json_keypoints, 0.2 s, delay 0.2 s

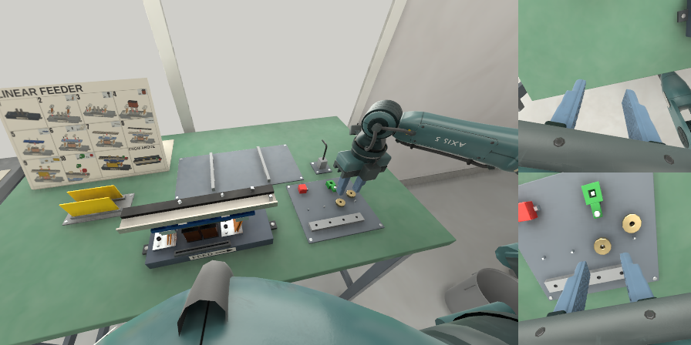R 405 -322 80, -1 0 -100, 1 -100 0, 38. L 329 413 233, 1 0 -100, -43 -90 -1, 45. Base. Head -11 45. Camera 109 -16 492, 69 -14 -71, -19 -98 0
{"right": {"points": [406.7, -321.9, 200.1, 404.7, -292.9, 80.1, 405.4, -350.9, 80.1]}, "left": {"points": [327.4, 412.9, 353.0, 314.6, 383.9, 232.7, 342.8, 442.9, 233.2]}, "base": [0.0, 0.0, 0.000], "head": [-0.194, 0.786]}

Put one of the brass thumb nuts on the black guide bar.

{"right": {"points": [407.4, -321.9, 191.6, 405.4, -292.9, 71.6, 406.0, -350.9, 71.6]}, "left": {"points": [327.7, 412.9, 353.0, 314.9, 383.9, 232.7, 343.2, 442.8, 233.2]}}
